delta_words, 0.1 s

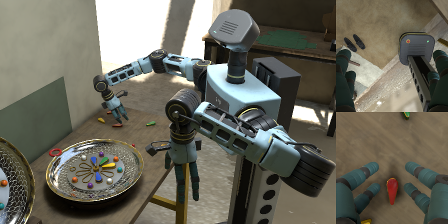R -225 864 1435, 41 90 11, 26 0 -97, 36, tips 19 -26 131, 19 26 131, -19 26 131, -19 -27 131. L 39 586 655, 0 100 0, -27 0 96, 112, tips 19 66 131, 19 -66 131, -19 -66 131, -19 66 131. Base. Camera 919, 0 50 87, 100 -1 0

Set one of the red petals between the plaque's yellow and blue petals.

R down 10 near 1 cw 1 close 3t500502500i500497500m500497500r500503500 L right 0 tipaway 0 B500500500
